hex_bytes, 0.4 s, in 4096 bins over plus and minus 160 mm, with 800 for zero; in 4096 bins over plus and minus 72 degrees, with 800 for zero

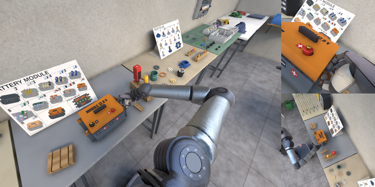R -113 537 372, -32 91 -27, -76 -7 65, 8, tips 15 25 91, 15 54 92, 6 37 62, -8 34 55. Base. Head -48 49. Camera 647, 0 75 66, 100 0 0

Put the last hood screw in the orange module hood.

7F27F982D800800800E61800800800800800800800800800800800800800800800800800
